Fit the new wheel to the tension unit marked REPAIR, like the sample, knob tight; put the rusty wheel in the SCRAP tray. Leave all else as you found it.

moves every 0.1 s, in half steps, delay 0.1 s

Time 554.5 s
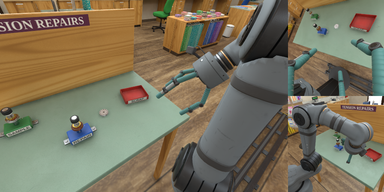C540 R529584345437577505502495600128e545510293

hold
B500495500
B500483500
B500468500
B500454500
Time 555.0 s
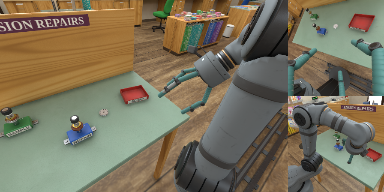C540 R532583347437578505502494600128e547510295

B500447500
B501446500
B501453500
B500463500
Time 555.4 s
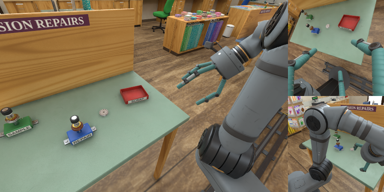C540 R553584363437577505502495600128e569510311

B500478500
hold
hold
hold
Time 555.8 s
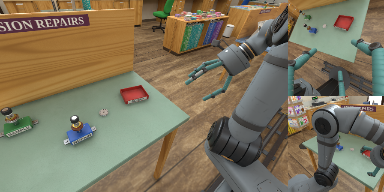C540 R557584366437577505502495600128e573510314

hold
hold
hold
hold
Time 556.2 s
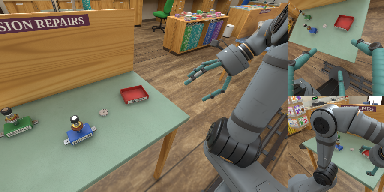C540 R557584366437578505502495600128e573510314

R486500498
R468502496
R440502491504496499500
R420502487508492501500
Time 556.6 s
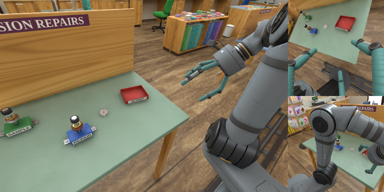C540 R550584365437577505501494600128e569510312

R407502481513484500500
R402502477517478499500
R401502475521474498500
R398502470525472500500
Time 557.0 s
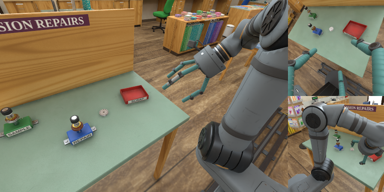C540 R532584362437577505488484598128e561509306

R402504467527470500500
R404504465527468500500
R403502463527468500500
R406502459527470500500
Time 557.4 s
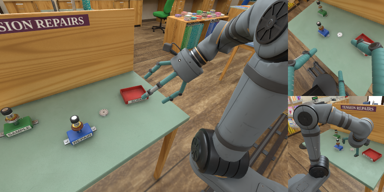C540 R510585355436577505466465587128e552509296

R407502456527470500500
R410502452527470500500
R411504449527470500500
R415504445527470502500
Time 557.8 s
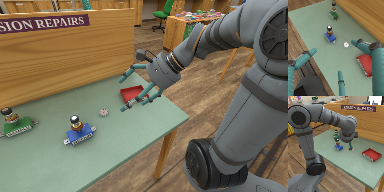C540 R490586345435576506447449568128e547508287

R418502440523474501500
R424502436519480500500
R432502436513486500500
R444502440508492501500
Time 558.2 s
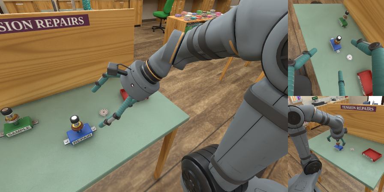C540 R470587330434575506436440547128e543508276

R465502457504496501500
R482500471
R494500487
hold
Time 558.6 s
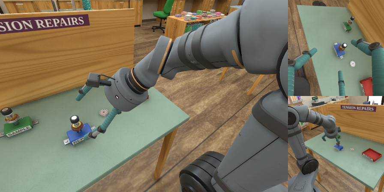C540 R465587323434574506435438545128e542509272

R500500500
hold
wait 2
R499502502e493492502
Re492484506
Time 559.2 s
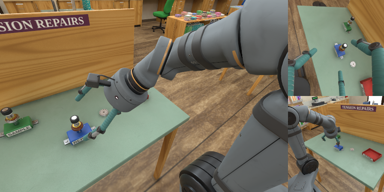C540 R465587323433574506435438545128e542508272

Re493478508
Re492472512
Re491466516
R501502498e488462519
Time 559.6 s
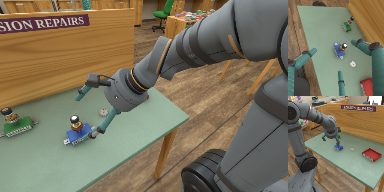C540 R465587323433574506435438545128e540504274

Re487462521
Re484462522
R502500501e484462522
Re484464522
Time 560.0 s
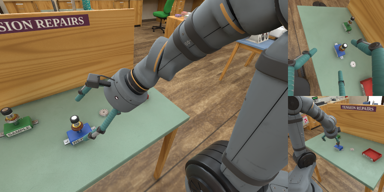C540 R464587323433574506435438545128e538496278

Re485470520
Re486474519
R501500498e489480513
R501498498501500498500e493486508
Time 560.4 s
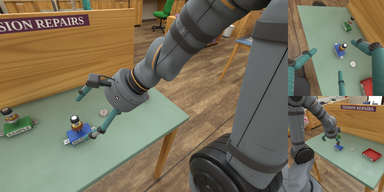C540 R465587323433574506436438545128e534488284

Re497492503
hold
hold
R500500500500500500460
R493502502498502499460
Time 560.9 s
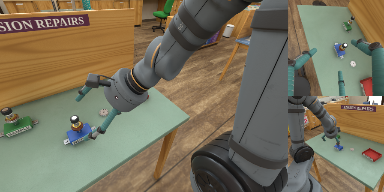C540 R465587323434575506435438545128e533487285

R485504508496504499460
R477506514489510494460e479508508
R472510516483518488460
R472510516478528483460
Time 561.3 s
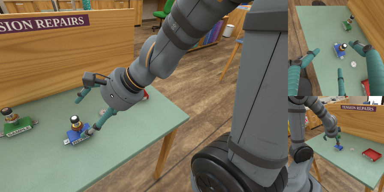C540 R462588325435576505436442550109e530488286

R472508516477534480460
R474508517475540479461
R472508514473544479500
R473508512474546477500
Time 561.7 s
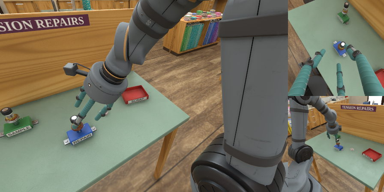C540 R455591328451587504445465576068e522491290

R474510515476548476500
R476512515481548475500
R476512517483550474500
R476512517485552474500
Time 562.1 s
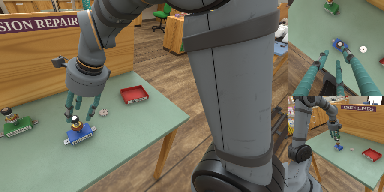C540 R450593331467594503467486593052e513496293

R474512515487550475500
R474514517489550475500
R471516518493550475500
R474520517496542480500
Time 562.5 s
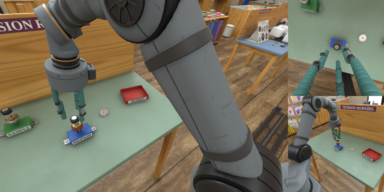C540 R445596335490600501509500600052e496510301

R477524514498530487500
R484526510498516493500
R492530504
R497528501
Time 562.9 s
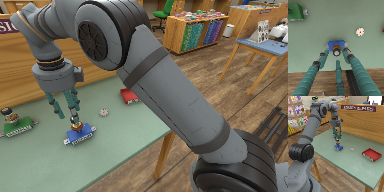C540 R440602338501600500528500596052e489520306

R500520500
R500510500502500501500
hold
hold
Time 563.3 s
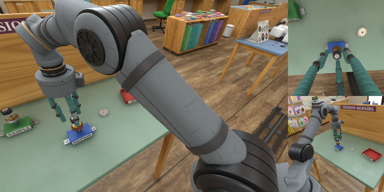C540 R440606338500600500528500596052e488520305

R500500500
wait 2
R500500500500500500467
R504500501
R508500502
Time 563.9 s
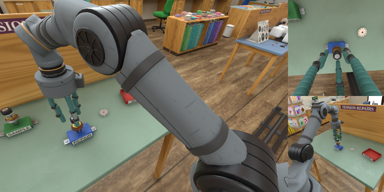C540 R440606338500600500528500596052e488520305

hold
R502500501500492500500
R499500502500456500500
R499500502500416500500
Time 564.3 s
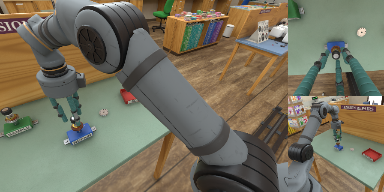C540 R441606338500600500521500598039e489519306

R500498500500396500500
R499498504499390502500
R499498504499392502500
R499498504502390501500
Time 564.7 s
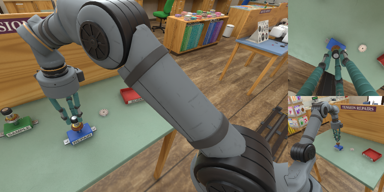C540 R441606338500600500447500585029e490518307

R499498504502392501500
R499498504499392502500
R499498504499392502500
R499498504499392502500
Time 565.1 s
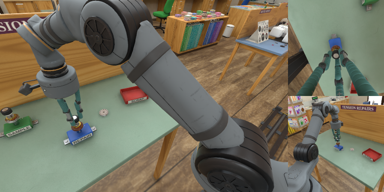C540 R442606338500600500402500521029e491517309

R499498504499392502500
R499498504499392502500
R499498504499390502500
R499498504500392500500
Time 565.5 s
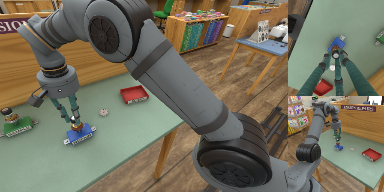C540 R441606338500600500412500452029e492517310

R499498504500392500500
R499498504499394502500
R499498504499392502500
R499498504500392500500
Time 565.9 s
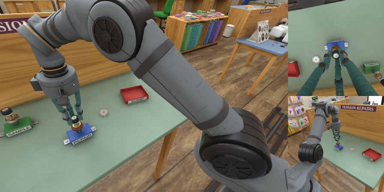C540 R441606338500600500484500401029e493518312

R499498504502390501500
R499498504499392502500
R499498504499394502500
R499498504501392503500
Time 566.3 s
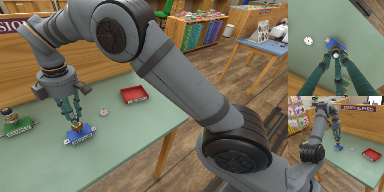C540 R441606338501600499561499421029e493519313

R499498504499392502500
R499498504499392502500
R499498504501392503500
R499498504499400502500
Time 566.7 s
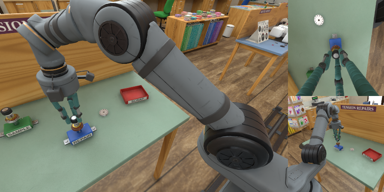C540 R441606338501600500598499480029e494519314

R499498504499438502500
R499498504502478501500
hold
hold
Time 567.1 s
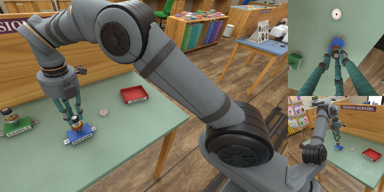C540 R441606338501600500596499528029e494520314

R499498504500512500510
R499498504500530500500
R499498504502564501500
R500500500502594501500
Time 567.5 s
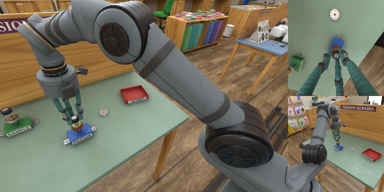C540 R441605338501600500598499518035e494520315

R501500498500606500500
R501500498500610500500
R500500500500612500500
R500500500500612500500
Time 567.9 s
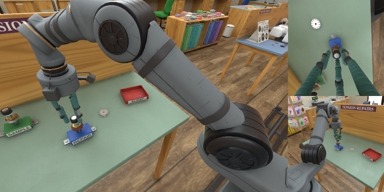C540 R441605338500600500578500437039e493518313

R500500500500610500500
R498500499500610500500
R500500500500610500500
R500500500500610500500
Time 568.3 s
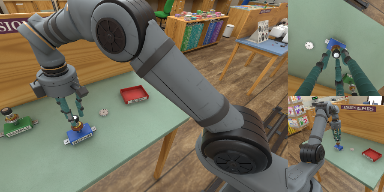C540 R441605338500600500505500400039e493518312

R500500500500610500500
R500500500500610500500
R500500500500610500500
R500500500500610500500
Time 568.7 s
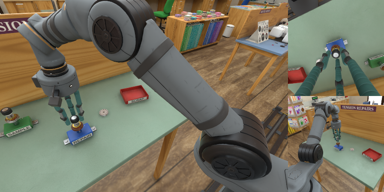C540 R441605338500600500438500422039e492518312

R500500500500610500500
R500498500500610500500
R500498500500610500500
R500500500500610500500
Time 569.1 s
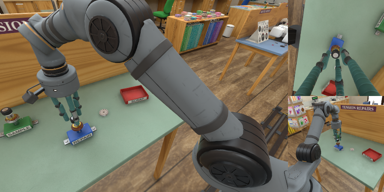C540 R441605338500600500400500504039e491517310

R500500500500610500500
R500500500501610498500e490506484
R500500500501612498500
R498500499500610500500
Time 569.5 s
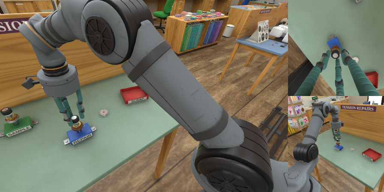C540 R441605338500600500436500577039e490518307

R500500500500610500500
R501500503501610498500
R500500500501608498500
R498500499500602500500
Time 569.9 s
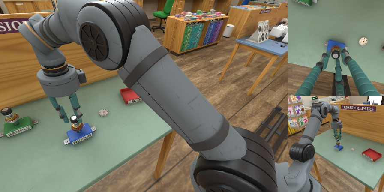C540 R442605338500600500503500600039e489519306

R501500498500566500500
R500500500
hold
hold
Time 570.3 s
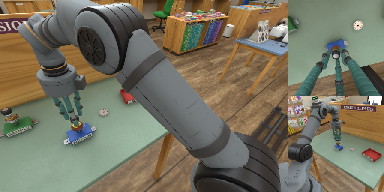C540 R441605338500600500550500586039e489520305

R500502500500488500480
R500500500500472500500
R500500500500438500500
R500500500502406501500
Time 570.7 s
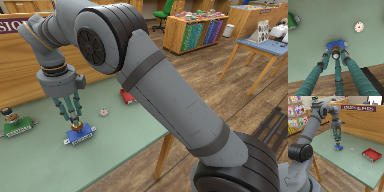C540 R441605338500600499536501593031e489520305

R499500504502392501500
R499498504500388500500
R499498504499388502500
R499498504499390502500
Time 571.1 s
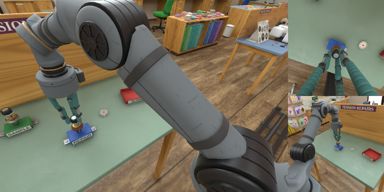C540 R441605338501600500458500591029e490518307

R499498504499390502500
R499498504501388503500
R499498504501390503500
R499498504499390502500
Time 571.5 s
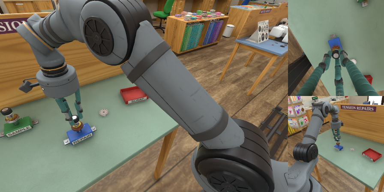C540 R441605338500600500405500530029e491517309

R499498504500390500500
R499498504499388502500
R499498504499392502500
R499498504500390500500
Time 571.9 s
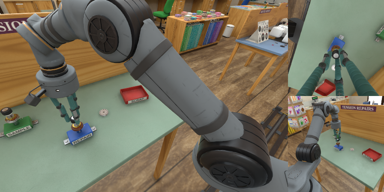C540 R441605338500600500413500450029e492517311

R499498504500390500500
R499498504499390502500
R499498504499390502500
R499498504499390502500
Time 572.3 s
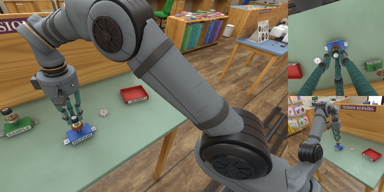C540 R441605338500600500468500405029e492517312

R499498504499388502500
R499498504499388502500
R499498504499390502500
R499498504499390502500
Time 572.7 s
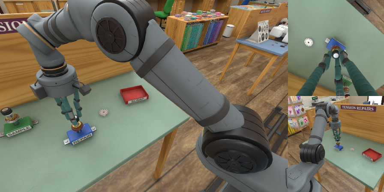C540 R441605338501600500557499418029e493518313

R499498504501390503500
R499498504499390502500
R499498504499390502500
R499498504499396502500
